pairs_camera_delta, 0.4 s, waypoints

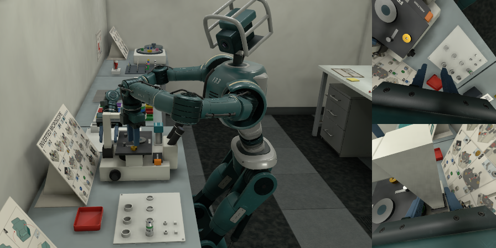R -335 66 1587, 3 88 -48, -100 -1 -9, 50. L -198 61 1391, -2 92 40, 57 34 -75, 36. Base. Camera 847, 3 -92 -39

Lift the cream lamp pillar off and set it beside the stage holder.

R: position x=+0 y=+0 z=+0 grip=-33 | L: position x=+0 y=+0 z=+0 | base forward=+0 left=+0 turn_left=+0.0
